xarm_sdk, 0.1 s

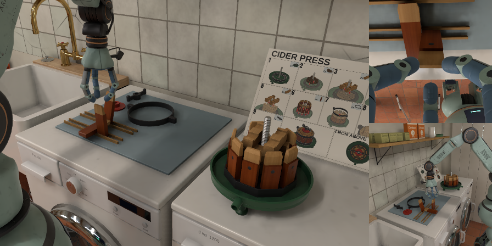R 437 206 147, -10 1 -99, -51 -86 5, 30, tips 0 -23 147, 20 12 146, -20 11 146. Base. Camera -161 -502 523, 74 49 -46, 55 -83 1
arm.set_servo_cartesian([437.3, 206.5, 147.1, 177.2, 5.2, -30.9])
arm.set_gripper_position(179)
arm.move_thumb(0.0, -22.9, 146.5)
arm.move_index(20.1, 11.7, 146.4)
arm.move_middle(-19.6, 11.5, 146.4)
base.move(0.0, 0.0, 0.0)

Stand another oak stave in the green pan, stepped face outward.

arm.set_servo_cartesian([437.2, 206.6, 146.0, 177.2, 5.2, -30.9])
arm.set_gripper_position(180)
arm.move_thumb(0.0, -22.1, 146.4)
arm.move_index(20.3, 11.7, 146.4)
arm.move_middle(-19.2, 11.1, 146.3)
